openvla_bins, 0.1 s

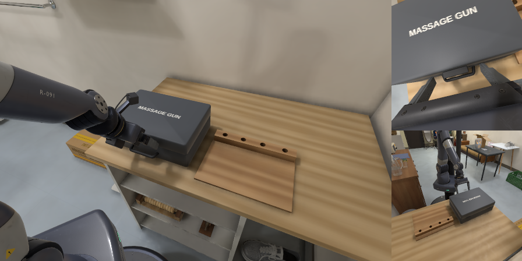R -177 29 607, 22 32 92, 92 25 -30, 110. Camera 517, -3 -74 -67

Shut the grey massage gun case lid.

128 127 127 128 128 128 254
